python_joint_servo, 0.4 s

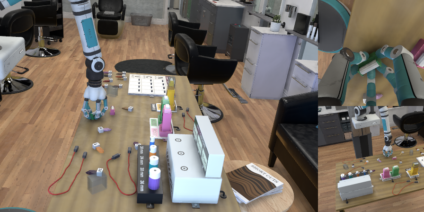R joints -26 53 113 -1 14 62, 457 192 17, 0 0 -100, 81 -58 0, 22, tips 0 -21 146, 27 -8 146, 10 15 146, -10 15 146, -29 -9 146. Torso joints 846. Camera 517 -1210 703, 16 90 -41, 99 -13 8
arm.servo_j([-0.450, 0.931, 1.972, -0.009, 0.241, 1.080])
arm.gripper.move(0.022)
arm.move_thumb(0.000, -0.021, 0.146)
arm.move_index(0.027, -0.008, 0.146)
arm.move_middle(0.010, 0.015, 0.146)
arm.move_ring(-0.010, 0.015, 0.146)
arm.move_little(-0.029, -0.009, 0.146)
torso.move(0.846)

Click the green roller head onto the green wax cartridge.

arm.servo_j([-0.449, 0.902, 1.986, -0.009, 0.255, 1.078])
arm.gripper.move(0.002)
arm.move_thumb(0.000, 0.003, 0.131)
arm.move_index(-0.004, 0.001, 0.126)
arm.move_middle(-0.004, -0.009, 0.127)
arm.move_ring(0.005, -0.010, 0.126)
arm.move_little(0.002, 0.000, 0.127)
